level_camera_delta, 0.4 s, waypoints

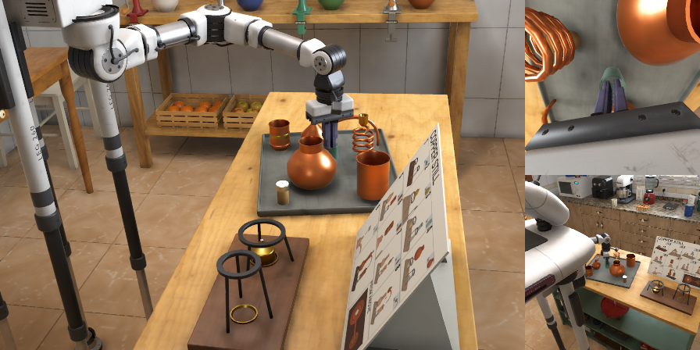R 127 712 1464, 0 100 0, -94 0 -33, 5. Base. Camera 1592, -3 48 88, 100 6 0

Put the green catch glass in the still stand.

R499502500500500500510 B500500500
